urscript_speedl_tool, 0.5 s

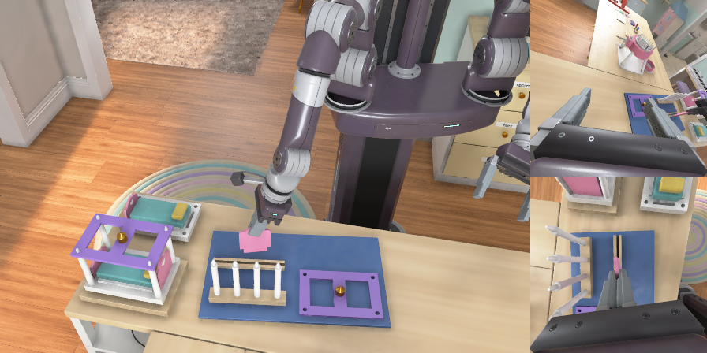R -24 868 736, -35 94 -3, -11 0 99, 5. L 496 739 695, -46 53 -71, -88 -32 33, 94. Base. Camera 1007, 0 69 73, 100 0 0

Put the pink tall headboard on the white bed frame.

speedl(in_tool([0.109, 0.073, 0.030, 0.25, 0.00, -0.66]), a=5) # right
rq_move(255) # right
speedl(in_tool([0.000, 0.000, 0.000, 0.00, 0.00, 0.00]), a=5) # left
rq_move(0) # left
set_base([0.000, 0.000, 0.000])
